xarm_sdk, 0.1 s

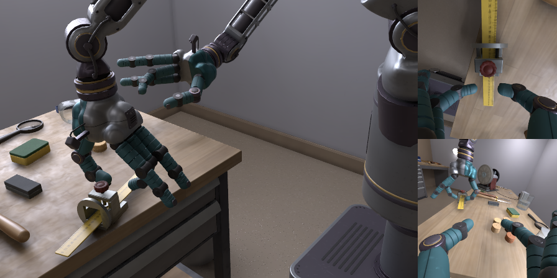R 660 463 926, -5 98 -17, 97 9 21, 75, tips 0 -53 232, 37 164 207, 0 50 235, -37 164 207. L 462 769 847, -5 -4 -100, 94 33 -6, 50, tips 0 41 211, 37 -152 216, 0 -38 213, -37 -150 218. Camera -296 1253 1423, 61 -64 -47, -74 -67 -5
right.set_servo_cartesian([660.1, 463.4, 925.6, 129.5, -74.3, 144.6])
right.set_gripper_position(317)
right.move_thumb(0.0, -53.2, 231.9)
right.move_index(36.8, 163.9, 206.9)
right.move_middle(0.0, 50.3, 234.7)
right.move_ring(-36.8, 164.2, 206.8)
left.set_servo_cartesian([462.0, 769.1, 847.3, -176.7, 1.2, 109.4])
left.set_gripper_position(210)
left.move_thumb(0.0, 40.6, 211.4)
left.move_index(36.8, -152.5, 216.1)
left.move_middle(0.0, -37.6, 213.4)
left.move_ring(-36.8, -150.4, 217.7)

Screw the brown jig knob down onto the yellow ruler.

right.set_servo_cartesian([660.1, 463.1, 925.9, 129.5, -74.3, 144.6])
right.move_thumb(0.0, -52.5, 232.1)
right.move_index(36.9, 164.1, 207.2)
right.move_middle(0.0, 50.7, 234.7)
right.move_ring(-36.9, 164.2, 206.9)
left.set_servo_cartesian([462.0, 768.8, 888.2, -176.7, 1.2, 113.5])
left.set_gripper_position(219)
left.move_thumb(0.0, 41.4, 211.2)
left.move_index(36.9, -163.5, 207.1)
left.move_middle(0.0, -38.8, 214.1)
left.move_ring(-36.9, -162.7, 208.5)
